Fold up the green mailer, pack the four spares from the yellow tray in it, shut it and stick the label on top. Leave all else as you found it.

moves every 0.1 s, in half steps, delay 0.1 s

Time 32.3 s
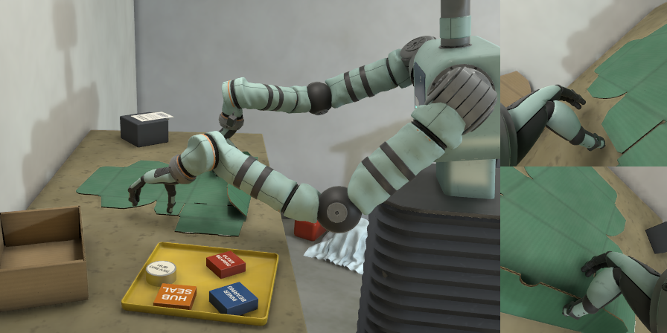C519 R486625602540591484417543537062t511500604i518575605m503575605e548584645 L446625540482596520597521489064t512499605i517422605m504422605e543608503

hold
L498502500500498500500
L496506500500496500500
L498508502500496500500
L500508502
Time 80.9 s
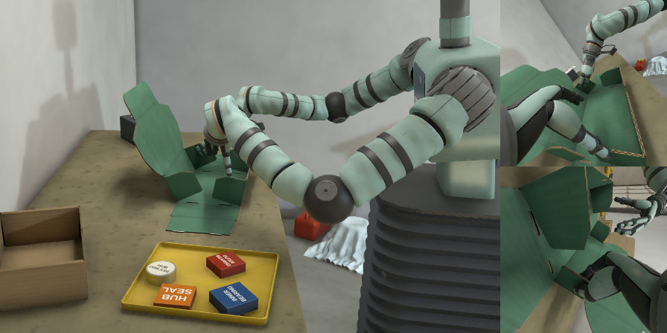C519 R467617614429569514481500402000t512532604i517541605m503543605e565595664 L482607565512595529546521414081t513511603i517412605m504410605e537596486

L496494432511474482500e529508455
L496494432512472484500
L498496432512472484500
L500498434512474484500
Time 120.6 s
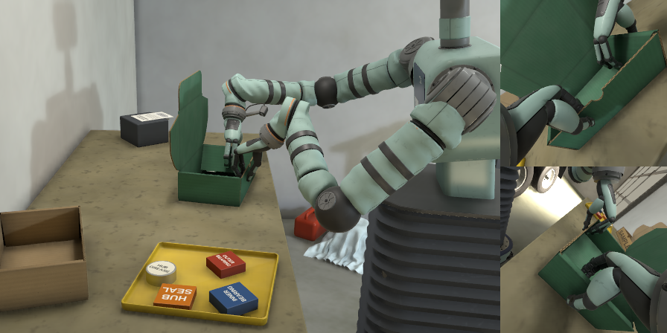C519 R489623611499600500483500402038t513514604i518563605m504567605e556584664 L497620574492600502598508482000t514468604i517458605m505458604e543608504

R502506506t500504500i499495500m500495500
R502504506t500504499i500495499m500495499
R502502506t500505499i500494499m500496500
R500500506m500497500
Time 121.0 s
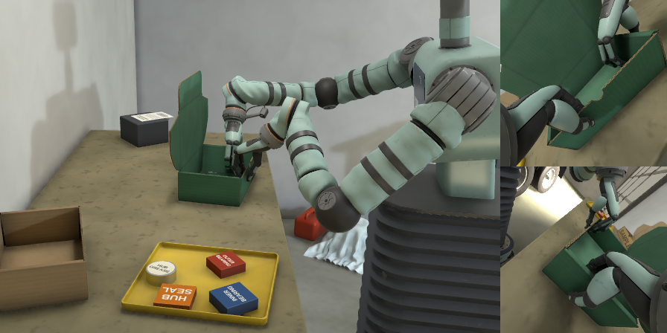C519 R489625613499600500483500402028t513519604i518558605m504561605e557585664 L497620574492600502598508482000t514468604i517458605m505458604e543608504

R500500506t500504499i500494499m500497500
R502498506t500505499i500493499m500497499
R502498506t500505499i500492498m500496499
R502498506t500505499i499491498
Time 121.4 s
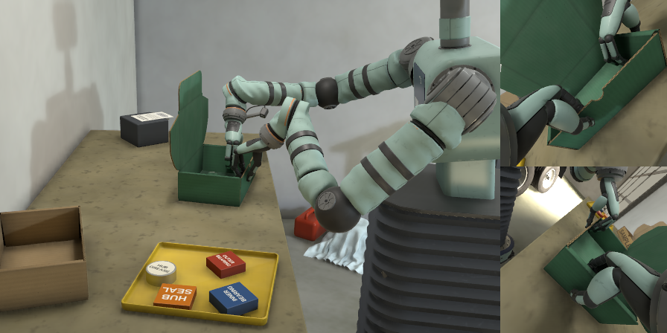C519 R489625614499600500483500402023t513523603i518558605m504559605e558585665 L497620574492600502598508482000t514468604i517458605m505458604e543608504

Rt500505499i499490498
R502498504500500500500t500505499i499489498m500495499
R502496504492500500500t501506499i500488497
R500496506486500502500t501507498i500487496m500494498
R500494506484500502500t501508498
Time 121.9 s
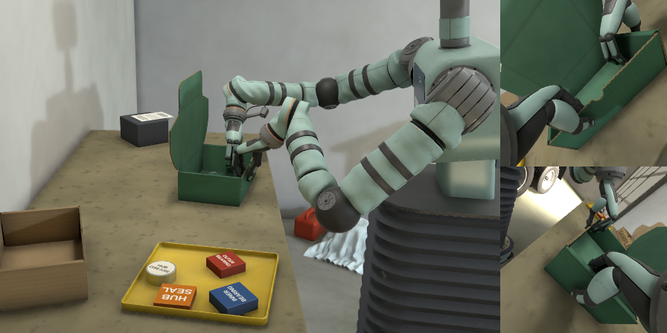C519 R489625614499600497483497402021t513525603i518558606m504559605e558585665 L497620574493600502598508482000t514468604i517458605m505458604e543608504

R502492504484500502500t500508498i499486496m500494498
R502494504490500502500t500509498m500493498
R500494502t501512496i499483495m500491497
R500496500508502500500t501513496i499482494
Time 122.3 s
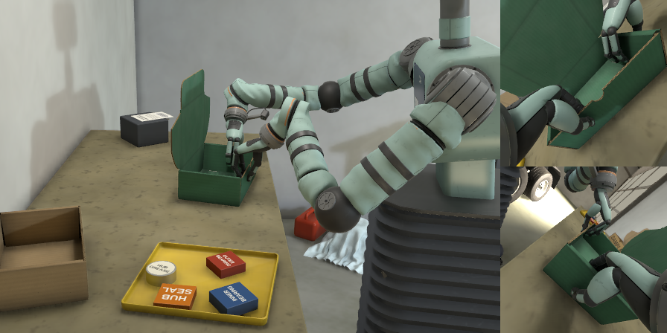C519 R489624614497599487483486402019t513526603i518558606m503558605e560588666 L497620575493600502598508482000t514468604i517458605m505458604e543608504

R498496498516502498500t501514495i499481494m500491497
R498494500512500498500t501515495m500491497
R500496502t501517494i499481494
R500496502502500500500i499481493m501491497
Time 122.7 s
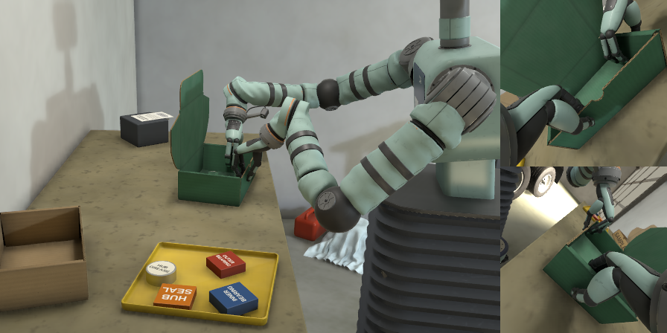C519 R489624614499600494482494402018t513526603i518556606m503557605e559586666 L497620575493600502598508482000t514468604i517458605m505458604e543608504

Rt502519493i499480493
hold
Rt502520492i499481493m500491497
Rt502523490i499479492m500490497
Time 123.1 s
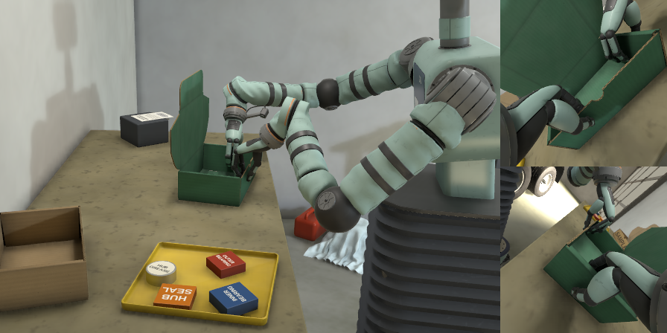C519 R489624614499600494482494402014t514527603i518554605m504554604e559586666 L497620575492600502598508482000t514468604i517458605m505458604e543608504

hold
Rt502524489i496481492m500492497
R502496496498500500500t502525489i494484493m500494498
R504496498492498502500t502526487i492484492m500494498
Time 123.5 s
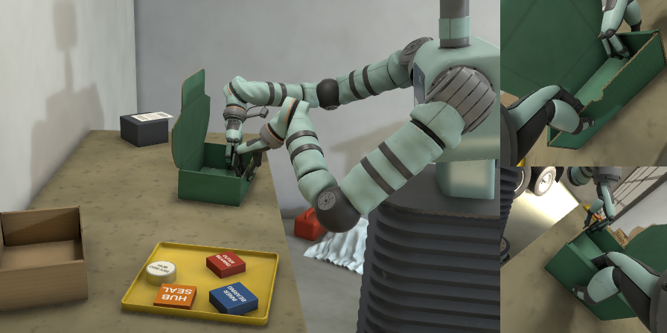C519 R489624615499600495482494402004t514530602i525546604m504547603e559585666 L497620575492600502598508482000t513468604i517459605m505458604e543608504

R502494500486498502500t502528486i493482492m500493498
R502496498488500502500t505529485i498479490m501491496
Rt505529484i498478489m501489495
R500496496504500500500t505530483i497477488
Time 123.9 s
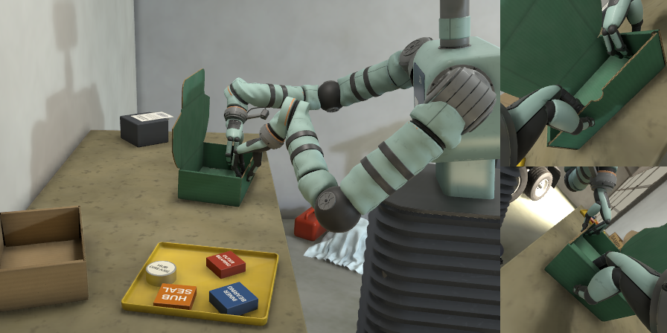C519 R489624615497599487482487402003t512531603i519546605m504547604e560587666 L497620574492600502598508482000t513468604i517458605m505458604e543608504

R500498494514500498500
R500498496516500498500
hold
R502496498
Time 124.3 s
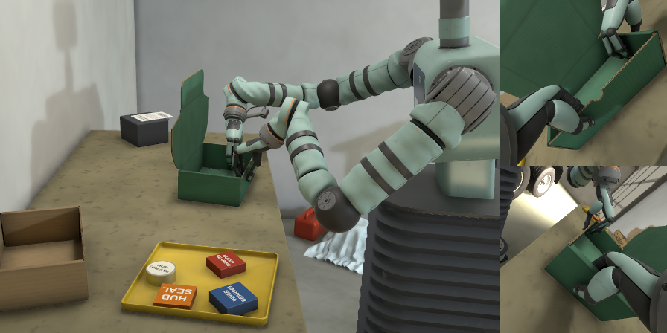C519 R489624615498600494482494402003t513531603i518546605m504547604e559585666 L497620574492600502598508482000t514468604i517458605m505458604e543608504

hold
hold
R500502498504500498500
R500510496510500498500
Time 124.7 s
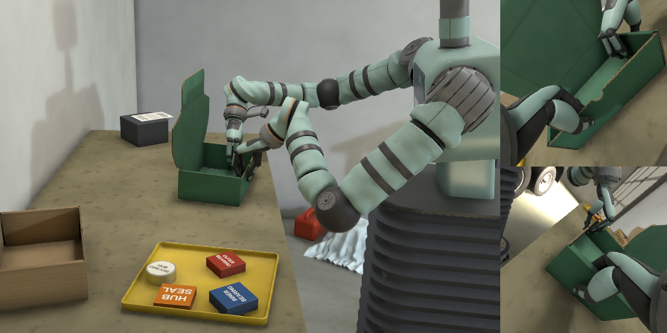C519 R489624615498600494482494402003t513531603i518546605m504547604e559585666 L497620574492600502598508482000t513468604i517458605m505458604e543608504

R502514496510500500500
R504516498
R502520498
R502524498502498498500
